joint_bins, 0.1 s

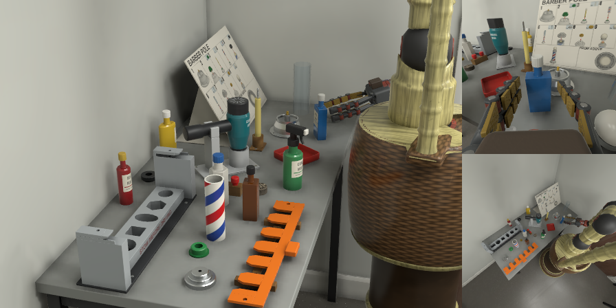R joints 77 7 86 70 66 81 -164, 344 -251 94, 80 54 -27, 56 -83 0, 70. Torso joints 257. Camera -294 1675 874, 42 -81 -42, -89 -45 -2

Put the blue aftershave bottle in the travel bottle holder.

125 115 125 138 123 117 137 136 128
